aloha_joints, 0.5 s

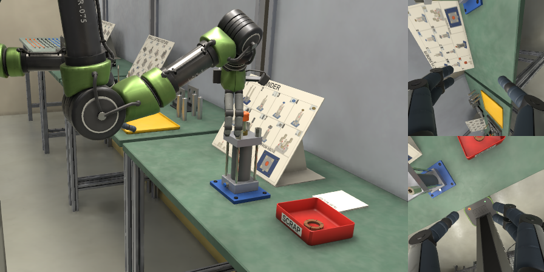R joints -2 -1 121 37 -99 127, 455 -145 255, 1 0 -100, -38 -93 0, 61, tips 0 -40 145, 12 38 147, -12 38 146. L joints -17 -37 129 -21 -83 13, 363 227 187, 81 13 -56, -58 29 -77, 80, tips 0 49 145, 12 -48 147, -12 -48 147. Torso joints 833. Base. Camera -93 -1100 569, 43 85 -30, 90 -44 4
[-0.303, -0.649, 2.256, -0.360, -1.447, 0.220, 0.63, 0.000, 0.049, 0.145, 0.012, -0.048, 0.147, -0.012, -0.048, 0.147, -0.029, -0.020, 2.119, 0.638, -1.726, 2.208, 0.48, 0.000, -0.040, 0.145, 0.012, 0.038, 0.147, -0.012, 0.038, 0.146, 0.833, 0.000, 0.000, 0.000]

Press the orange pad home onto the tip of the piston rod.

[-0.303, -0.648, 2.255, -0.360, -1.448, 0.220, 0.64, 0.000, 0.049, 0.145, 0.012, -0.048, 0.146, -0.012, -0.047, 0.146, 0.119, -0.133, 2.199, 0.683, -1.785, 2.084, 0.48, 0.000, -0.040, 0.145, 0.012, 0.038, 0.147, -0.012, 0.038, 0.146, 0.833, 0.000, 0.000, 0.000]
